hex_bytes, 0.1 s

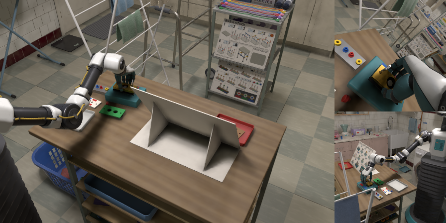R -216 918 1266, 1 100 1, 18 -2 98, 42, tips 15 19 124, 21 77 126, 4 75 125, -12 73 121, -27 73 109. Base. Camera 993, 0 65 76, 100 1 0

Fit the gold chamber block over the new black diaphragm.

80080080080080080094A7F47B28007FE83580080081A8007FF818802800800800800800800
